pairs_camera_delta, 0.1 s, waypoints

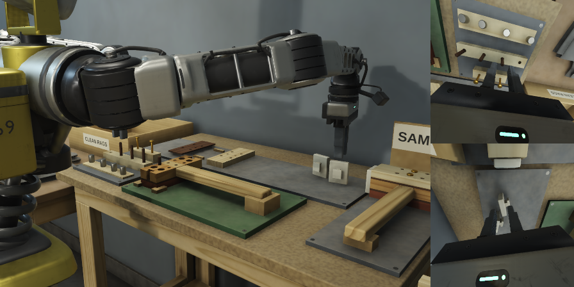R 295 18 985, 1 97 26, -49 23 -84, 25. L -264 -27 1157, 1 97 25, -75 -16 65, 24. Base. Camera 1220, -1 -97 -26

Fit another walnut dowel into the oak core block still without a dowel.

R: position x=-1 y=+0 z=+0 rotation rx=+0.0 ry=-0.3 rz=-0.3 | L: position x=+1 y=+12 z=+4 rotation rx=-0.1 ry=+0.1 rz=-0.3 | base forward=+0 left=+0 turn_left=+0.0
